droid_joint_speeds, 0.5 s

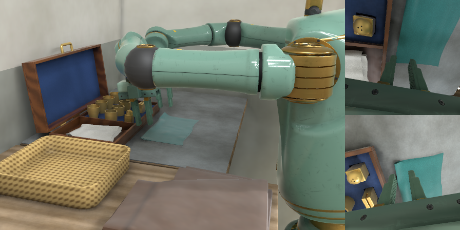R joints 107 28 -97 79 -117 113 -87, 567 -165 51, -19 -3 -98, -97 -18 19, 25. L joints 102 14 -89 76 135 -114 16, 543 41 51, -20 -4 -98, -97 -11 20, 25. Torso joints 200. Base. Camera 64 1033 411, 35 -89 -29, -92 -38 5

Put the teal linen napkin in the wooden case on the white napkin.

[0.05, 0.25, 0.10, 0.50, -0.12, -0.19, 0.17, 0.75, 0.08, 0.06, 0.03, 0.33, -0.28, 0.08, 0.04, 0.75, 0.000, 0.000, 0.000, 0.000]
